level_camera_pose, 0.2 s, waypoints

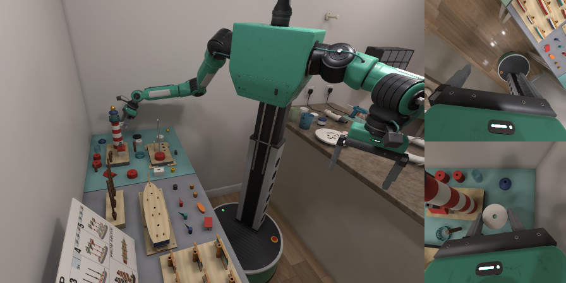R -519 663 1285, -46 83 -30, -55 -1 83, 55. L 393 330 454, 0 100 0, -82 0 57, 110. Base. Camera 782, 4 50 86, 100 -7 0
R370666571454583470445499583055 L598583363500600500418500557110 B500500500

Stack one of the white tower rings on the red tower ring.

R391646555472584453414499551049 B500500501
